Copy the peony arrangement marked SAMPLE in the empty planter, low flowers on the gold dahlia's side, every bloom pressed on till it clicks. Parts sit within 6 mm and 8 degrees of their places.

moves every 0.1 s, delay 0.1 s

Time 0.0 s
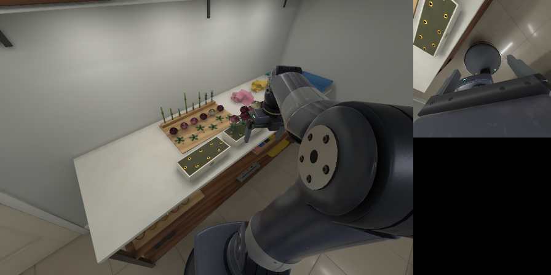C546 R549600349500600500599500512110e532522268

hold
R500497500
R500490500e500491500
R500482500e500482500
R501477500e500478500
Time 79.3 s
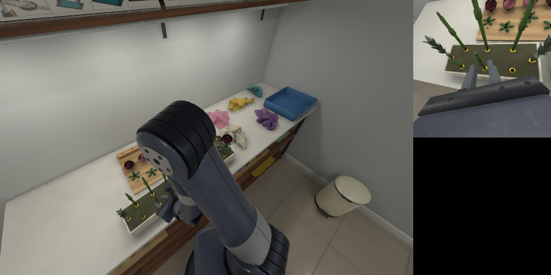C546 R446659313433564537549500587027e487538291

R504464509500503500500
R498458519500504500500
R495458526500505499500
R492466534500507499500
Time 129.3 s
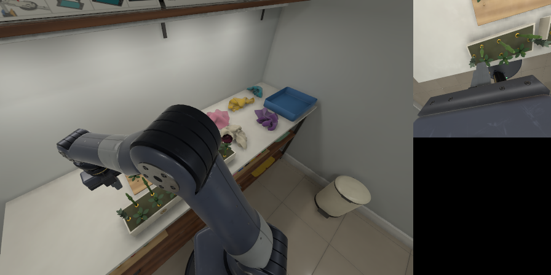C546 R416627313500600500575500566000e488535284

hold
hold
R502509513500502500528
R504519528500505500500
R505526538500506500500
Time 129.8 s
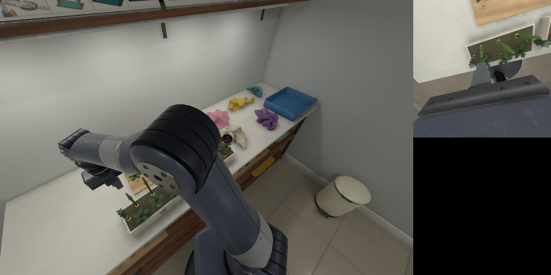C546 R416627314500600500575500566000e488536285

R505528541500507501500
R505528542500507501500
R506529543500507500500
R505529543501507500500
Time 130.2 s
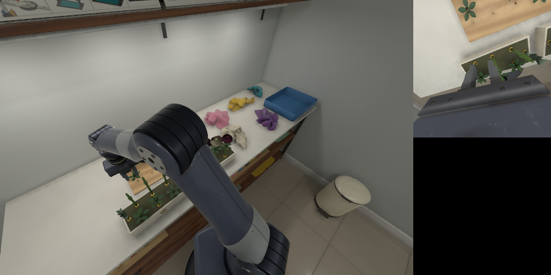C546 R418641333500600499582500557028e483542295

R505529543501507500500
R505529542501506500500
R505529542500505501500
R505528542500505501500
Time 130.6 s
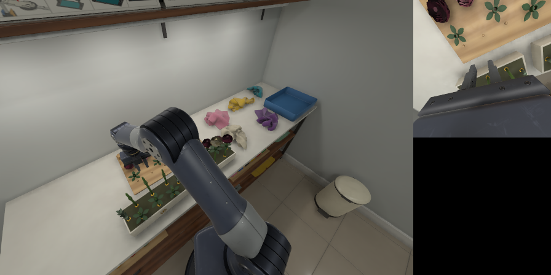C546 R420654352501600500587500549028e478553307

R506529543501506500500
R505528541501505500500
R505527539501505500500
R504521532501504500500
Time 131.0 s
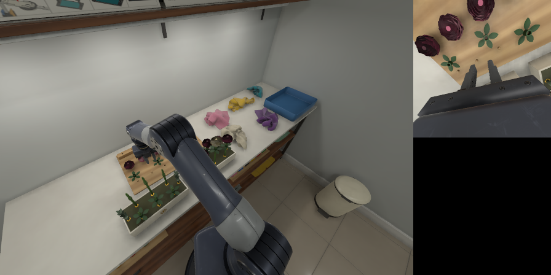C546 R422667371500600499591500541028e476567320

R503515522
R502507511500501501500
hold
hold
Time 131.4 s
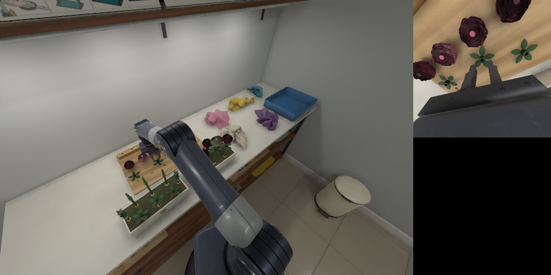C546 R423675382500600499593500538028e475578327

hold
hold
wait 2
R500499498
hold
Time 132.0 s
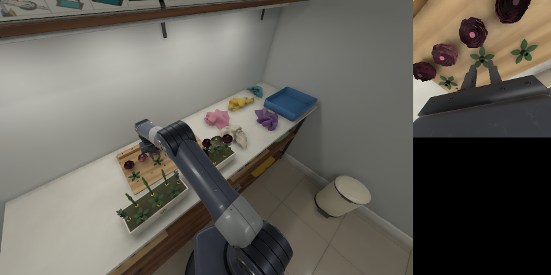C546 R423675382500600500593500538028e475578327

hold
hold
R502510500
R502521500
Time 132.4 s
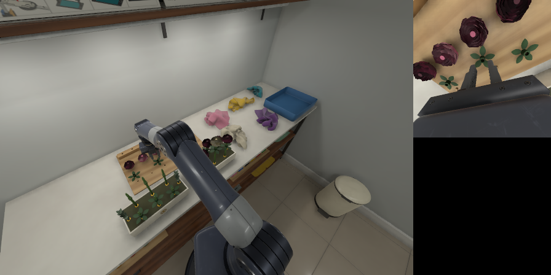C546 R422675381500600500593500538028e475577326

R501523499
R501517499
R501509499
hold
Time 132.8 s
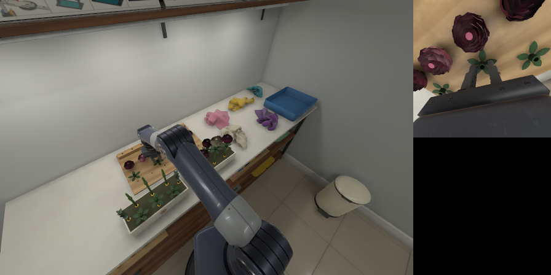C546 R423684381500600499593500537028e474583328

hold
R501499499501500500472
hold
R501499499500500500500
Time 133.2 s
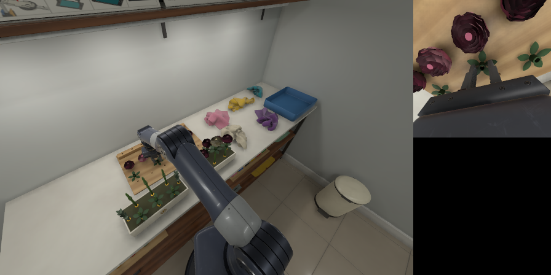C546 R423685381500600500593500537023e474583328

hold
hold
hold
R501497499
R501489499
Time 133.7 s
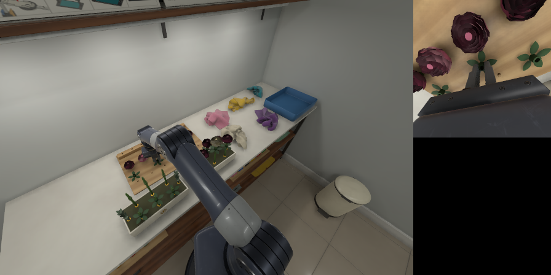C546 R423684381500600500593500537014e473583328

R501479498
R500474493500499500500
R499473485
R499469476500498500500
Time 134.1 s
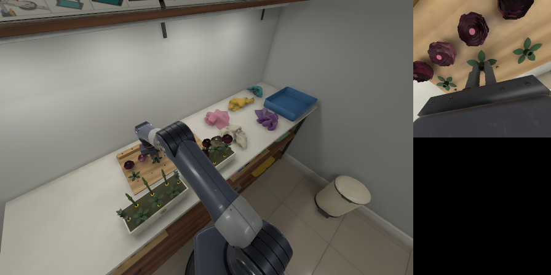C546 R422676380500600500592500538014e474578326

R498463469500496500500
R497460465500496500500
R497461465499496500500
R497460464499495500500
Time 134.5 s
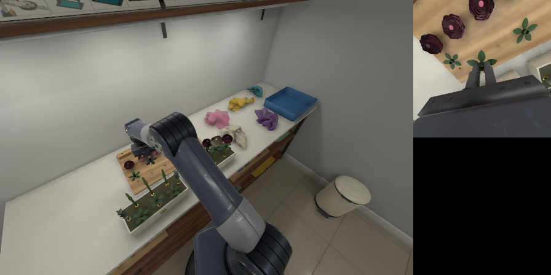C546 R421660366500600501590500543014e477563317

R498461464500495499500
R498461465500496499500
R498462465499496500500
R497462464499495500500
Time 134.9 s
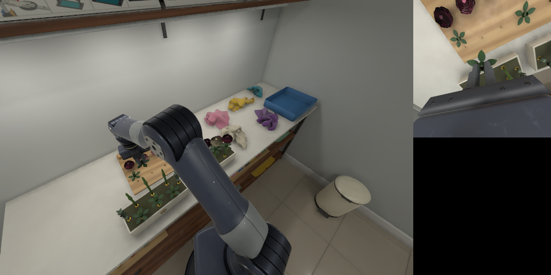C546 R420645353500600501588499548014e480550306

R497463462500494500500
R496468459500493500500
R497474456500493500500
R496485454499493500500
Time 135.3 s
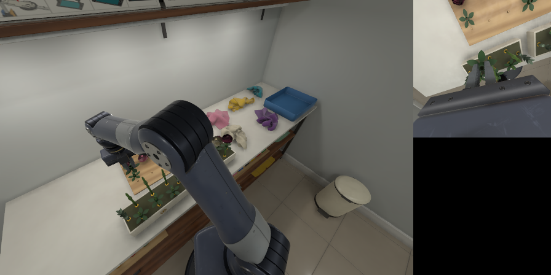C546 R418629334500600501582500557014e486540294

R496495453499492500500
R497501461500493500500
R499502472500495500500
R500501486
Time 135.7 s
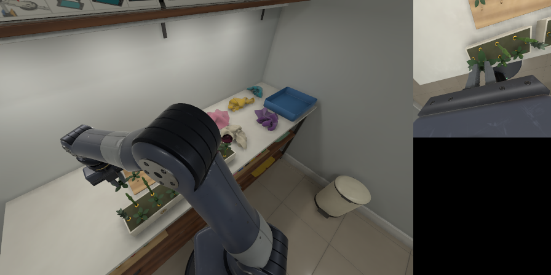C546 R416627316500600501576500565014e488535285

hold
R501499500
hold
hold
hold
R501500500
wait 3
R502513501
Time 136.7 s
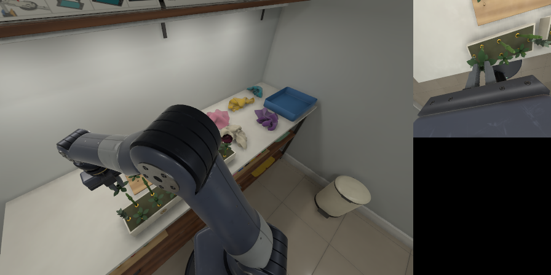C546 R416627313500600500575500566014e488535284

R502526501
R501528500
R501523500
R502516500
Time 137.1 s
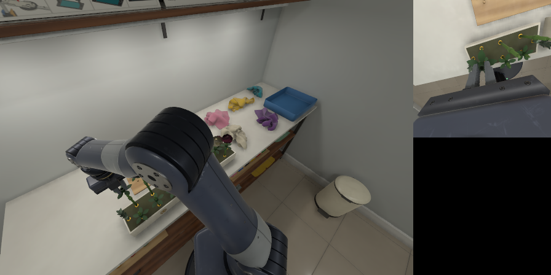C546 R416636314500600500575500566014e485537285

R501511500
R501509500
R501509499
hold
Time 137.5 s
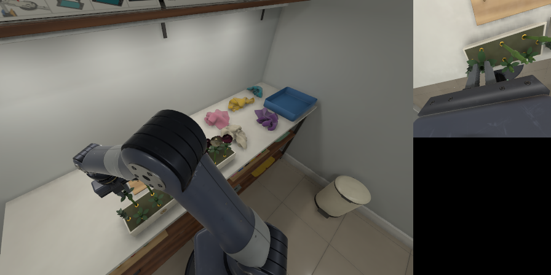C546 R416642314500600500575500566014e483539286

R501501500
hold
hold
R501506500
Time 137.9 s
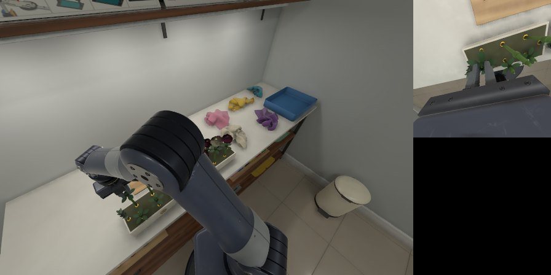C546 R416644314500600500575500566014e483539286

R501513500
R501516500
R501514499
R501508499
